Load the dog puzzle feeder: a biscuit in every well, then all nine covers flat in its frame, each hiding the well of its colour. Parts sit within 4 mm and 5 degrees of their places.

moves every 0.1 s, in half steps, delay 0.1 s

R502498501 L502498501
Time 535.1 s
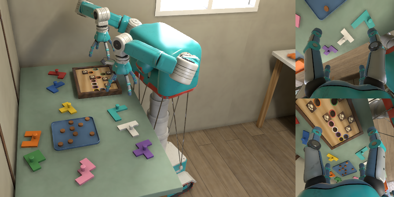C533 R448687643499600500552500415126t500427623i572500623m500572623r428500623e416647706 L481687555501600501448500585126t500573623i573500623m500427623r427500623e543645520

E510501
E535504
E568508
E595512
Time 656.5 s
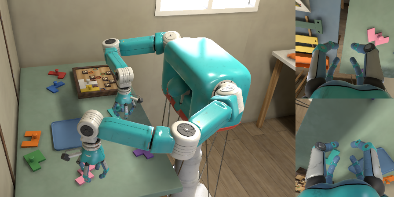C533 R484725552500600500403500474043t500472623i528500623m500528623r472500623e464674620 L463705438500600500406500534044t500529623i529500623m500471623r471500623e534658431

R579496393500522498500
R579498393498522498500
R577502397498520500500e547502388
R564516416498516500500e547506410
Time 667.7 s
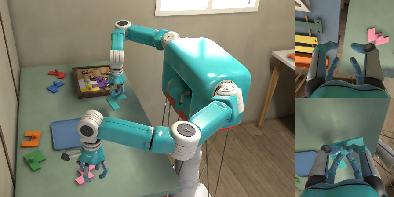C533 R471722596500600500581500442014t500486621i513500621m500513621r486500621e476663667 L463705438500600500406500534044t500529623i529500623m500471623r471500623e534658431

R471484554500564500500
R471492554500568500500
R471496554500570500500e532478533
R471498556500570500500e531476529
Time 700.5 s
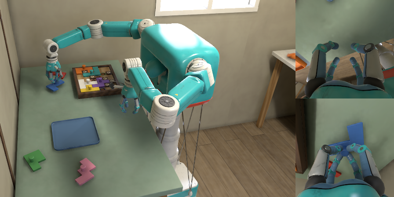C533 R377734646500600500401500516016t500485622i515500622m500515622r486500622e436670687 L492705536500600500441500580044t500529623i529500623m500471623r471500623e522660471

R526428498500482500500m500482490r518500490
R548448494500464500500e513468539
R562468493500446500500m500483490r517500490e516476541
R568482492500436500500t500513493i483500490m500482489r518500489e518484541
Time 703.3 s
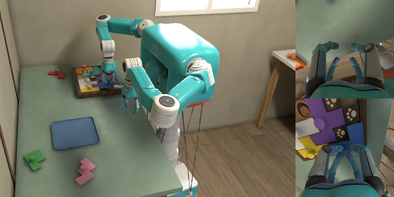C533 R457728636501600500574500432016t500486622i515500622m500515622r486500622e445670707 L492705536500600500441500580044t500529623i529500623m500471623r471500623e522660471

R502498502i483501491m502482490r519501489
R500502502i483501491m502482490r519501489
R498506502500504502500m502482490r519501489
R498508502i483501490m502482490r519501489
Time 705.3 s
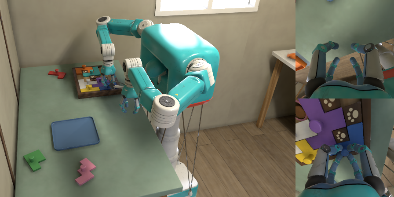C533 R457733637500600500573500431020t500483623i517500623m500517623r484500623e446673707 L492705536500600500441500580044t500529623i529500623m500471623r471500623e522660471

R494476504t500490500i510500500m500511500r488500500
R483460511i509500501r491500501
R454460526
R421470543500504500500
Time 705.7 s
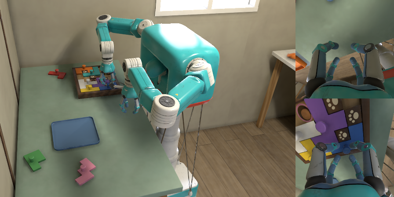C533 R455729638500600500572500431040t500473623i526500622m500526623r474500623e446670709 L492705536500600500441500580044t500529623i529500623m500471623r471500623e522660471

R398484557r499500500
R387494564500504500500
R383498566500504500500
R383498566500504502500
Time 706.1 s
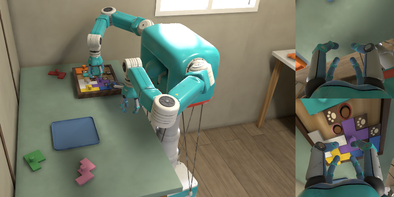C533 R434725649501600500570500429043t500472623i528500623m500528623r472500623e452661718 L492705536500600500441500580044t500529623i529500623m500471623r471500623e522660471

R383498568500504502500
R385500566500504502500
R385500566500506500500
R383500566
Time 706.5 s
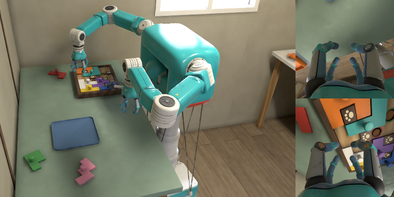C533 R409725663500600500568499427043t500472623i528500623m500529623r472500623e453660719 L492705536500600500441500580044t500529623i529500623m500471623r471500623e522660471

R385500564502504502500
R389500562502504502500
R402512555502504502500
R423530543
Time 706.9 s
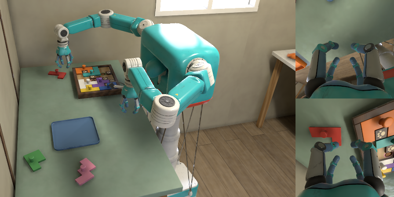C533 R384725677501600499565499424043t500472623i528500623m500529623r472500623e447664711 L492705536500600500441500580044t500529623i529500623m500471623r471500623e522660471

R452542528
R481546512
R496536502
hold
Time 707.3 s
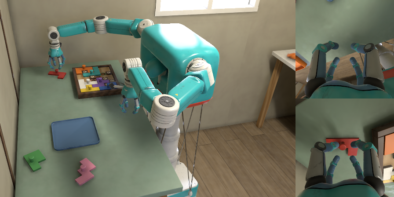C533 R372733684500600500565499424043t500472623i528500623m500529623r472500623e442671701 L492705536500600500441500580044t500529623i529500623m500471623r471500623e522660471

hold
hold
R502498500
R502500500t500503500i496500500m500497500r504500500
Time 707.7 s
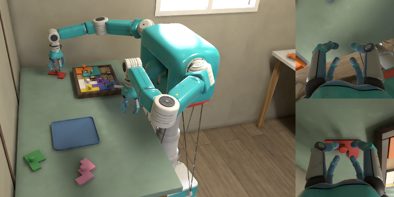C533 R372735684500600500565500424043t500472623i528500623m500529623r472500623e442672701 L492705536500600500441500580044t500529623i529500623m500471623r471500623e522660471

R498508498t500511500i488500500m500489500r512500500
R494514499m500489500r512500500
R496512498t500510500i489500500m500489500r508500500
R500506500t500505498i490500496m500491496r510500496
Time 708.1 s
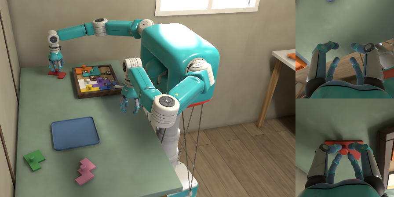C533 R371738683500600500565500424025t500482623i519500623m500520623r481500623e441673699 L492705536500600500441500580044t500529623i529500623m500471623r471500623e522660471

R502502502t500514493i479500488m500479489r522500488
Rt500521487i470500479m500471480r531500479
Rt500521487i470500479m500471480r531500478
Ri470500478m500471479r531500477
Rm500471480r531500478
R502494500i471500479m500472480r530500478
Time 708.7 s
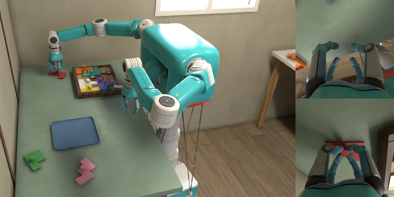C533 R371739683500600500565500424014t500486621i514500622m500514621r486500622e441674699 L492705536500600500441500580044t500529623i529500623m500471623r471500623e522660471

R500476500m500472481r530500479
R500454500e497472506
R504430500t500519488i472500480m500473481r529500479
R512416499
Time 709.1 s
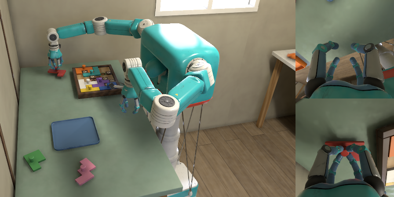C533 R371733683500600500565500424015t500486621i514500622m500514621r486500622e441671700 L492705536500600500441500580044t500529623i529500623m500471623r471500623e522660471

R542426494500496500500
R577448489500490500500
R609472485498484498500
R627488481498482498500
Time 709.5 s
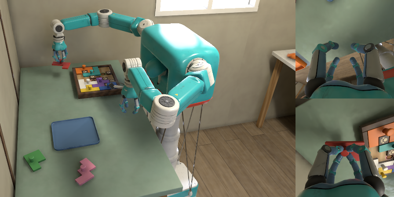C533 R383720682499600501568501427015t500486621i514500622m500514621r486500622e446662710 L492705536500600500441500580044t500529623i529500623m500471623r471500623e522660471

R635496478500480500500i473500481m500473482r529500480
R637496478498480500500
R637496478498480498500
R637496478498480498500
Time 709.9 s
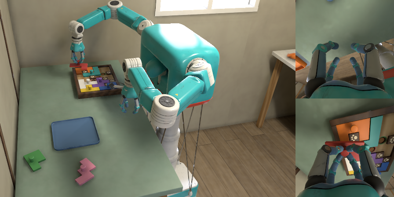C533 R411719677499600500578501438015t500486621i514500622m500514621r486500622e461653725 L492705536500600500441500580044t500529623i529500623m500471623r471500623e522660471

R635498478500480498500
R631500479500480498500
R607514481498486498500
R579530487498492498500
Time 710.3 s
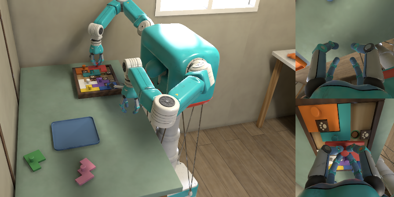C533 R439720672499600501586501450015t500486621i514500622m500514621r486500622e472642730 L492705536500600500441500580044t500529623i529500623m500471623r471500623e522660471

R544542492
R516542497
R504526500
hold
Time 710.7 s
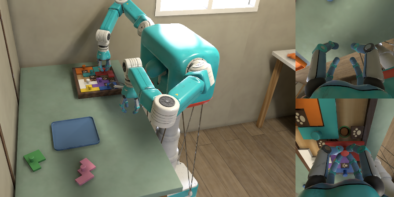C533 R447728671500600500587500451015t500486621i514500622m500514621r486500622e472644731 L492705536500600500441500580044t500529623i529500623m500471623r471500623e522660471

hold
hold
R498500500
R498504500
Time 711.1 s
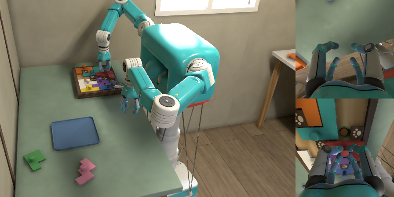C533 R447729671500600500587500451015t500486621i514500622m500514621r486500622e472645731 L492705536500600500441500580044t500529623i529500623m500471623r471500623e522660471

R500508500
R500508500
R500508500
R502510502
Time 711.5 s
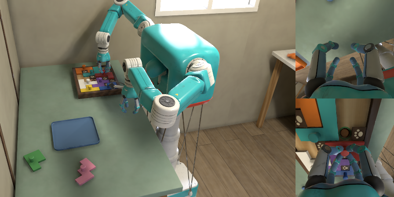C533 R446731671500600500587500451015t500486621i514500622m500514621r486500622e471646731 L492705536500600500441500580044t500529623i529500623m500471623r471500623e522660471

R502510500i473499482m500474483r528499480
R502508500
hold
hold
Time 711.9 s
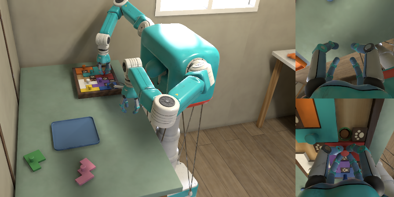C533 R447733671500600500587500451015t500486621i514500622m500514621r486500622e470648731 L492705536500600500441500580044t500529623i529500623m500471623r471500623e522660471

R500498500500498500500t500514492i479499488m500480488r522499487 L491502487500498500500
Rt500505498i492500497m500493497r508500497 L475508468500496500500
Rt500499500i501500500m500501500r499500500 L457518445500490500500
Rt500498500i502500500m500502500r498500500 L444524429500486500500
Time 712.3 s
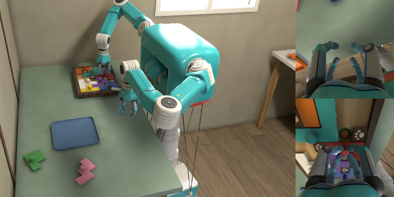C533 R447733671500600500588500452016t500486622i515500622m500515622r485500623e470648731 L488706531500600500439500579044t500529623i529500623m500471623r471500623e524660470

R500494502t500497499i503500499m500503499r497500499 L432528413500482500500
R500486502t500496500i503500500m500503500r496500500 L426530406500480502500
R500464500t500489501i511500501m500510501r489500501 L426530404500478502500
R500444498500502500500m500510501r490500501 L426530406498478502500
